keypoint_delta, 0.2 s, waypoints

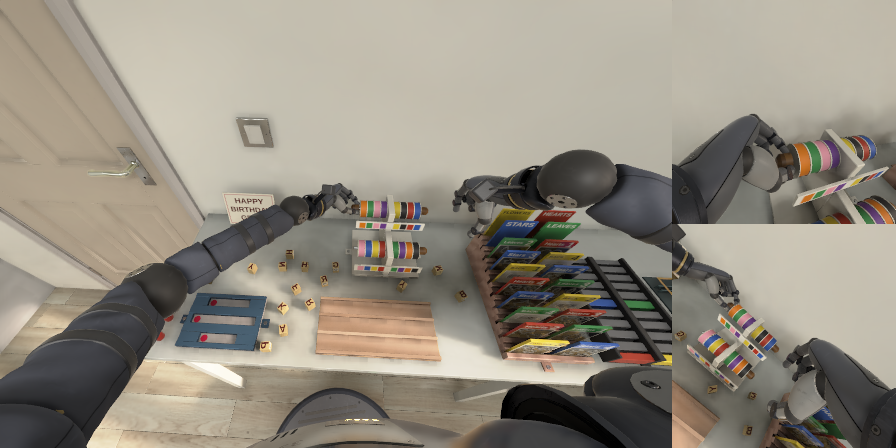R 276 398 348, 0 100 1, -12 -1 99, 37, tips 15 11 124, 15 82 125, 6 44 74, -10 40 66, -21 39 59. L 63 539 522, 77 64 6, -4 13 -99, 8, tips 12 -29 124, 16 -59 124, 6 -44 63, -10 -43 56, -22 -42 51. Base. Camera 1507, 0 77 64, 100 0 0

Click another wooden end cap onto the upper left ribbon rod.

R504502502499499504500500495t500500500i500500500m500500500r500500500l500501500 L505503500500499506500501490t501497499i500503499m500500500r500500500l501501501 B500500499
